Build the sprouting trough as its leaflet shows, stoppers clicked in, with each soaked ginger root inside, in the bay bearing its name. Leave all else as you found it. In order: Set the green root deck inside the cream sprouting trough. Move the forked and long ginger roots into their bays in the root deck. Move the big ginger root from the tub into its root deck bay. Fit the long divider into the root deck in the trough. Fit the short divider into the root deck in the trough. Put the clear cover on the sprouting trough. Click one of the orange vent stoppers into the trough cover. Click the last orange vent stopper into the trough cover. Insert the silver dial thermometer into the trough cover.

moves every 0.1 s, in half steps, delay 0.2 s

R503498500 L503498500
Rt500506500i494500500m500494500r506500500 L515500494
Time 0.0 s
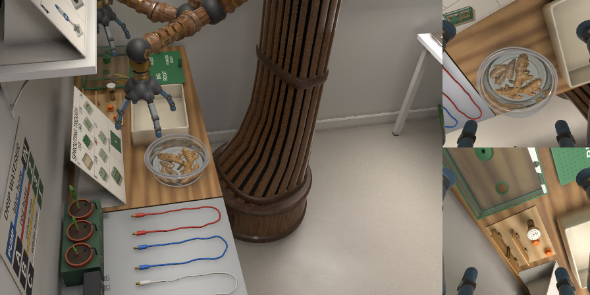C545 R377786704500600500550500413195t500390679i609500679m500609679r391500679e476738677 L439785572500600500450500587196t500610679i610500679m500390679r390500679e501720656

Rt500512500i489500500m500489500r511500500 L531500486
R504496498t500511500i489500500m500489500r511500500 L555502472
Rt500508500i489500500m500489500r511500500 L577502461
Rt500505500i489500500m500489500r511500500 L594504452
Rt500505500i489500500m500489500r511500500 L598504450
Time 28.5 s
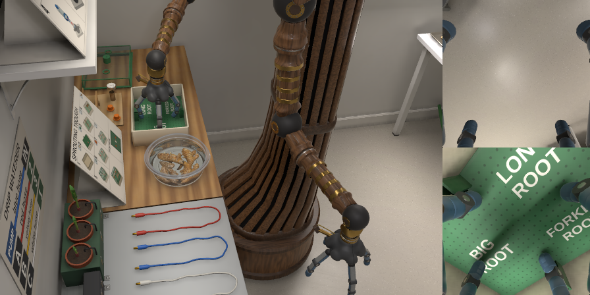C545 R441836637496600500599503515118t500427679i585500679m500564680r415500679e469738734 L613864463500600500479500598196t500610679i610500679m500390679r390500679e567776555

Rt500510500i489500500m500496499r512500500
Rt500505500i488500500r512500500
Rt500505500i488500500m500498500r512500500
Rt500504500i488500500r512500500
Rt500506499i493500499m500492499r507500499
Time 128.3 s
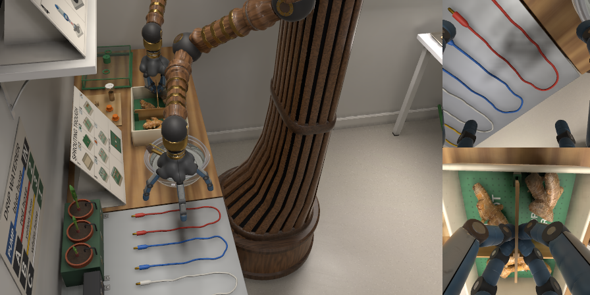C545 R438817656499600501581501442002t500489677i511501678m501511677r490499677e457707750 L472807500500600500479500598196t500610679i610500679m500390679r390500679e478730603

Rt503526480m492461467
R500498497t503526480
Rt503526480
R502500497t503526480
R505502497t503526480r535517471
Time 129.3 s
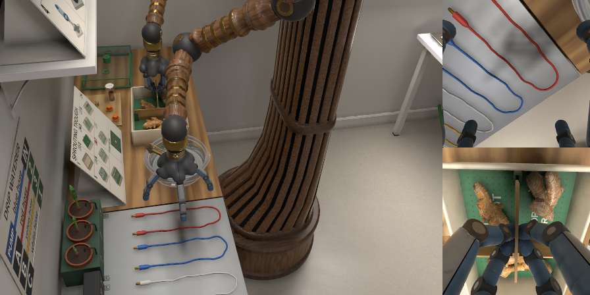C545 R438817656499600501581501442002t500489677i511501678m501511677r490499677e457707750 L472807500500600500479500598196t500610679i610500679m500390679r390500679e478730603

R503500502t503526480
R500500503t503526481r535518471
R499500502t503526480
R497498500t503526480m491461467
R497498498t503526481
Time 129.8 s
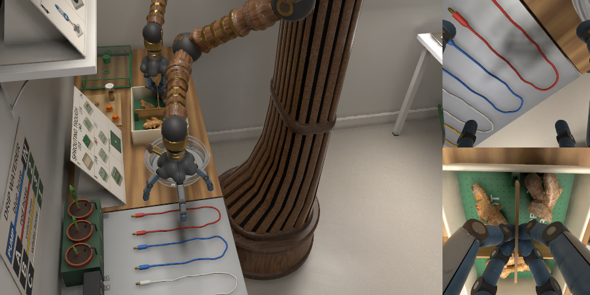C545 R439817657499600501581501442002t500489677i511501678m501511677r490499677e458707751 L472807500500600500479500598196t500610679i610500679m500390679r390500679e478730603

R497498498t503526481
R498498496t503526480
R501498496t503526480
R504500495t503526480i458486462r535518471
R504500495t503526480m491461466
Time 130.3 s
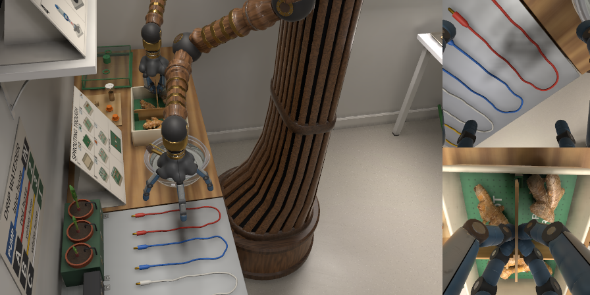C545 R438817657499600501581501442003t500489677i511501678m501511677r490499677e457707750 L472807500500600500479500598196t500610679i610500679m500390679r390500679e478730603

R505498494t503526480r535519471
R507498495t503526480
R508498496t504526480
R508498499t504526480
R507500501t504526480
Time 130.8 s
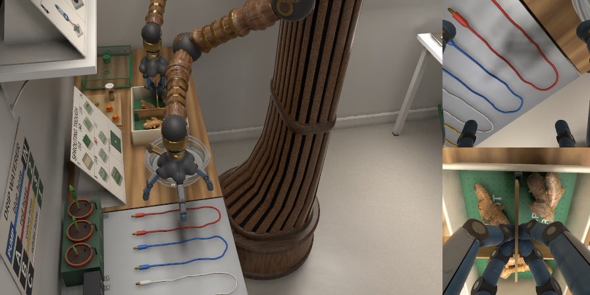C545 R438817656499600501581501442002t500489677i511501678m501511677r490499677e457707750 L472807500500600500479500598196t500610679i610500679m500390679r390500679e478730603

R506500502t504526480m490461466
R504498501t504526480r535520471
R502496501t504526480
R498498499t504526480i458485462
Rt504526480
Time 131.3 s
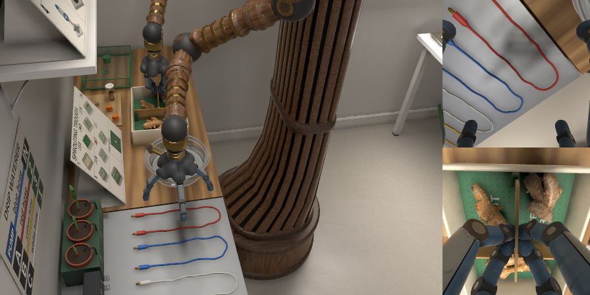C545 R439817656499600501581501442002t500489677i511501678m501511677r490499677e458707750 L472807500500600500479500598196t500610679i610500679m500390679r390500679e478730603

R500498497t504526480
Rt504526480
Rt504526480
Rt504526480
Rt504526480
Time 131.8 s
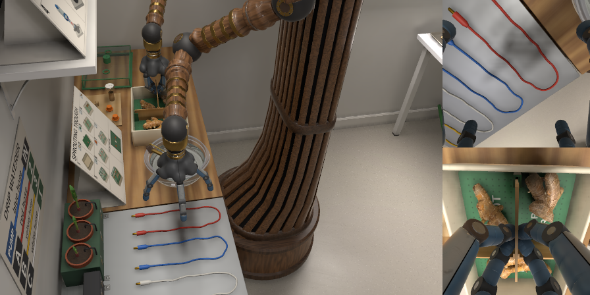C545 R438817656499600501581501442003t500489677i511501678m501511677r490499677e457707750 L472807500500600500479500598196t500610679i610500679m500390679r390500679e478730603

Rt504526480
Rt504526481
R501492498t504526481
R501482498t504526481
R504478498t504526481m489460466
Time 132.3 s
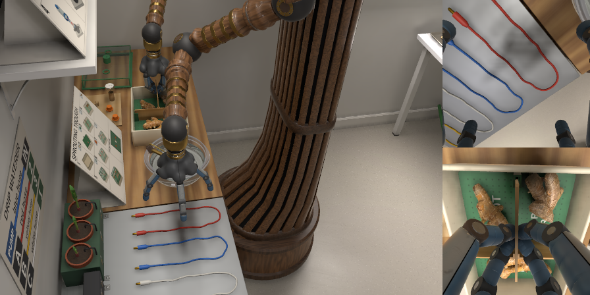C545 R438817656499600501581501442003t500489677i511501678m501511677r490499677e457707750 L472807500500600500479500598196t500610679i610500679m500390679r390500679e478730603

R504480498t504526480
R501486498t504526480i458484461
Rt504526481
Rt504526481
Rt504526481
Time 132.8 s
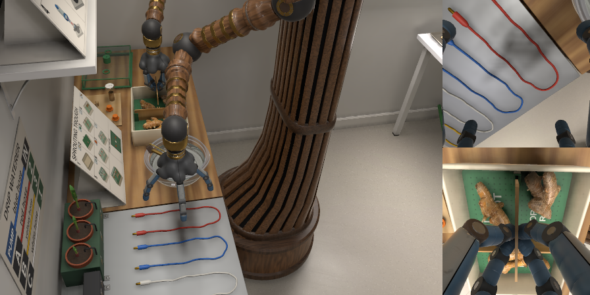C545 R438812656499600501581501442003t500489677i511501678m501511677r490499677e457705751 L472807500500600500479500598196t500610679i610500679m500390679r390500679e478730603

Rt504526480
Rt504526480
R504500498498502499500t504526480
R504502498t504526480
R503504500498502499500t504526480
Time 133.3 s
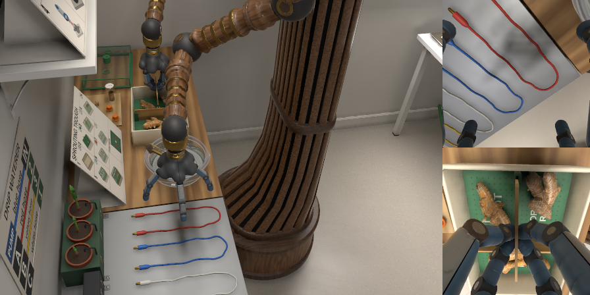C545 R438812656500600501581501442003t500489677i511501678m501511677r490499677e457705751 L472807500500600500479500598196t500610679i610500679m500390679r390500679e478730603

R501504498t504526480
R501506498t504526480
R504508498t504526481
R504510498t504526481m488460466
R503510500t504526481
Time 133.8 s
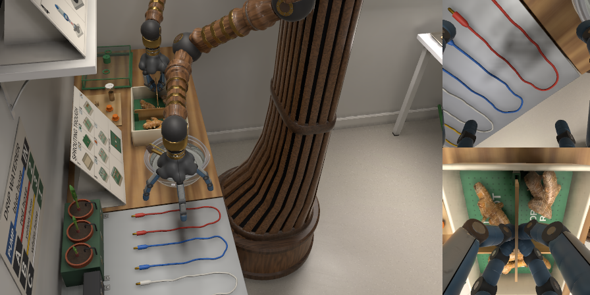C545 R438814656501600500581500441003t500489677i511501678m501511677r490499677e458706751 L472807500500600500479500598196t500610679i610500679m500390679r390500679e478730603

R503508500t505526481
R501508498t505526481i458483461
R501510498t505526481
R504510498t505526480
R501498498t505526480
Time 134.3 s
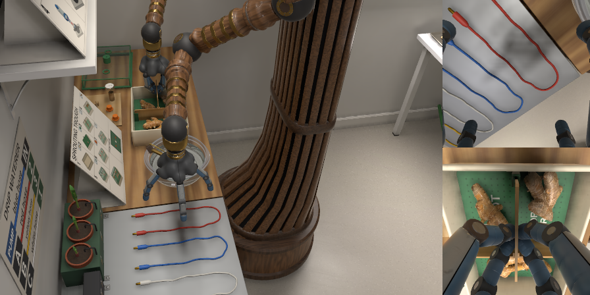C545 R438817656501600500581500441003t500489677i511501678m501511677r490499677e458708750 L472807500500600500479500598196t500610679i610500679m500390679r390500679e478730603

R502494497t505526480
Rt505526480
Rt505526480
Rt505526480
Rt505526480
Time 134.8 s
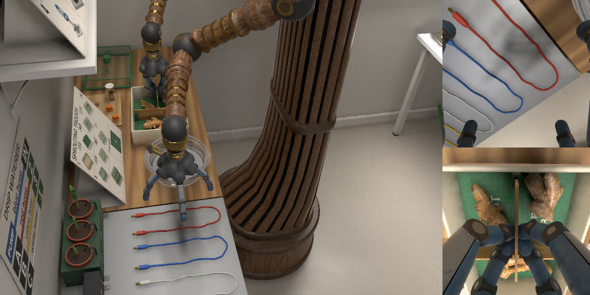C545 R438818656501600500581500441003t500489677i511501678m501511677r490499677e458708751 L472807500500600500479500598196t500610679i610500679m500390679r390500679e478730603

Rt505526480m488460465
Rt505526480
Rt505526480
R501500498t505526480m487460465
Rt505526480
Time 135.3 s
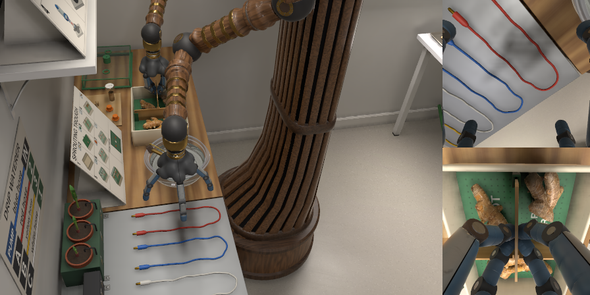C545 R438818656500600500581500441003t500489677i511501678m501511677r490499677e458708750 L472807500500600500479500598196t500610679i610500679m500390679r390500679e478730603

R501498498t505526480i458483460
R502498497t505526480
Rt505526480
Rt505526480
R505498497t505526480
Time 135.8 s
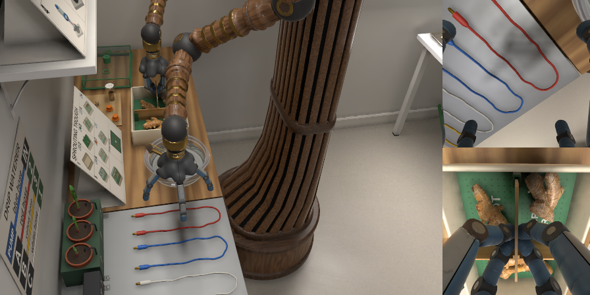C545 R438818656500600500581500441003t500489677i511501677m501511677r490499677e458708750 L472807500500600500479500598196t500610679i610500679m500390679r390500679e478730603

R505500497t505526480
R507500498t505526480
Rt505526480i458482460
R504498498t505526480
R503498500t505526480
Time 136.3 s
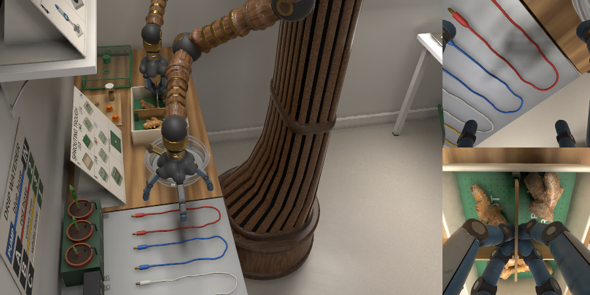C545 R439818656500600500580500441003t500489677i511501677m501511677r490499677e458708750 L472807500500600500479500598196t500610679i610500679m500390679r390500679e478730603

Rt505526480
R501500498t505526480
Rt505526480
R501498498t505526480
Rt505526480
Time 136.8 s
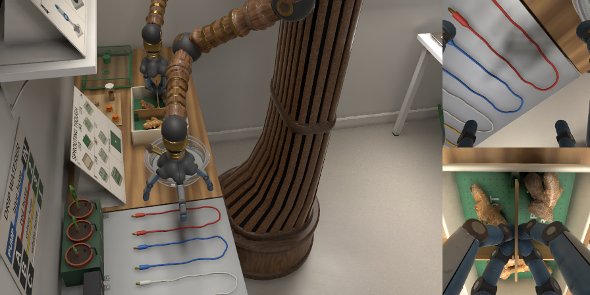C545 R439818656500600500581500441003t500489677i511501677m501511677r490499677e458708750 L472807500500600500479500598196t500610679i610500679m500390679r390500679e478730603

Rt505526480m486460465
R501498498t505526480
Rt505526480
R501502498t505526480
R501506498t505526480
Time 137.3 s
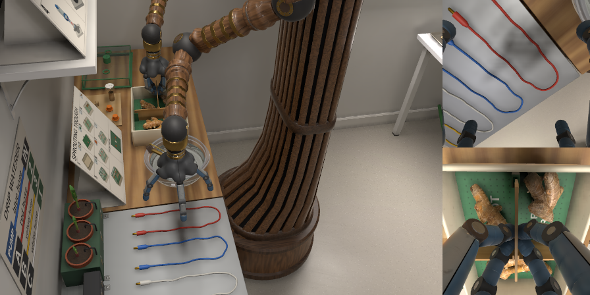C545 R438818656500600500581500441003t500489677i511501677m501511677r490499677e458708750 L472807500500600500479500598196t500610679i610500679m500390679r390500679e478730603

R502508497t505526480
R502510497t505526480
R502510497t505526480
R502510497t506526480
R502508497t506526480
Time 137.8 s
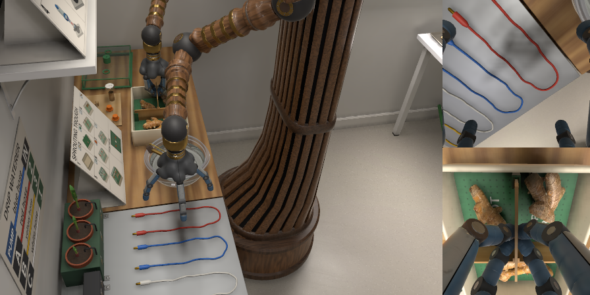C545 R438820656501600500581500441003t500488677i511501677m501511677r490499677e458709750 L472807500500600500479500598196t500610679i610500679m500390679r390500679e478730603

R502508497t506526480
R502510497t506526480
R502510497t506526480
R502510497t506526480
R501510498t506526480
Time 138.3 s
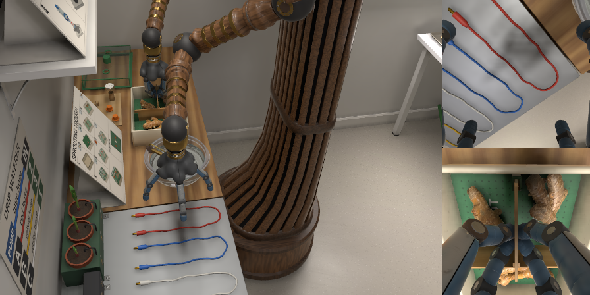C545 R438823656501600500580500441003t500488677i511500677m501511677r490499677e459710749 L472807500500600500479500598196t500610679i610500679m500390679r390500679e478730603

R501510498t506526480
R502510497t506526480
R502510497t506526480
R501510498t506526480
R501508498t506526480
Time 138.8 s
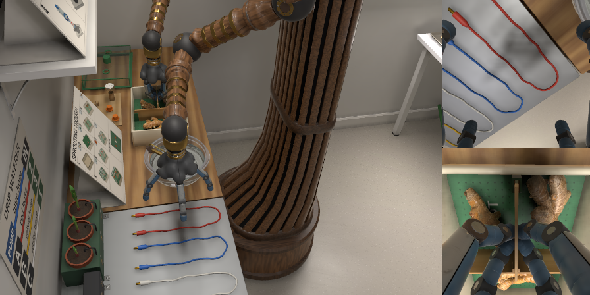C545 R438826656501600500581500441003t500488677i511500677m501511677r490499677e459712748 L472807500500600500479500598196t500610679i610500679m500390679r390500679e478730603

R502508497500500500500t506526480
R502510497t506526480m485460464
R501510498t506526480
R501506498t506526480
Rt506526480r536520470
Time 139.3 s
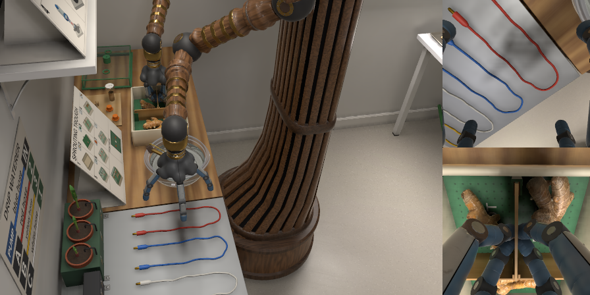C545 R438829656501600500581500441003t500489677i511501677m501511677r490499677e459714747 L472807500500600500479500598196t500610679i610500679m500390679r390500679e478730603

Rt506526481
Rt506526481
Rt506526481
R503492500t506526481
R503478500t506526481
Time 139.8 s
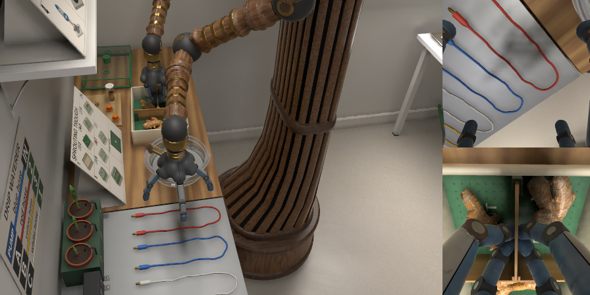C545 R438830656501600501581500441003t500489677i511501677m501511677r490499677e459714747 L472807500500600500479500598196t500610679i610500679m500390679r390500679e478730603

R503468500t506526480
R501464498t506526480
R501462498t506526480
R501462498t506526480
R501464498t506526480
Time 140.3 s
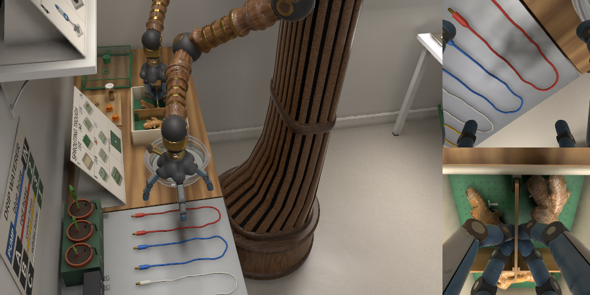C545 R438823656501600500581500441003t500488677i511501677m501511677r490499677e458710749 L472807500500600500479500598196t500610679i610500679m500390679r390500679e478730603

R501464498t506526480
R503468500t506526480
R504476498t506526480
R502484497t506526481
R501492498t506526481
